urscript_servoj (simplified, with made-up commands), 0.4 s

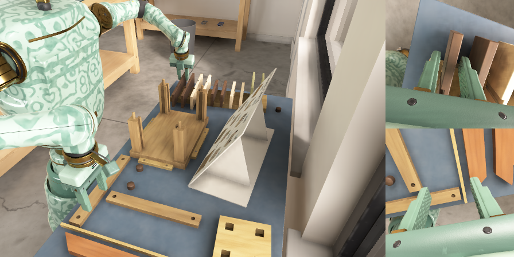R joints 123 72 -120 117 -117 98 13, 421 -362 155, 0 -1 -100, -1 -100 1, 56. L joints 37 88 -48 120 99 -99 -20, 353 469 64, -2 21 -98, 100 8 0, 26. Torso joints 293. Base. Camera 774 -705 682, -24 76 -60, 95 30 0
right: servoj([2.1511, 1.2643, -2.0879, 2.0431, -2.0352, 1.7021, 0.2315])
right: rq_move(126)
left: servoj([0.6519, 1.5308, -0.8305, 2.0957, 1.7281, -1.7248, -0.3473])
left: rq_move(194)
set_torso([0.293])
set_base([0.000, 0.000, 0.0000])

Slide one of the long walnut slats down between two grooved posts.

left: servoj([0.6511, 1.5359, -0.8300, 2.0957, 1.7281, -1.7145, -0.3497])
left: rq_move(254)
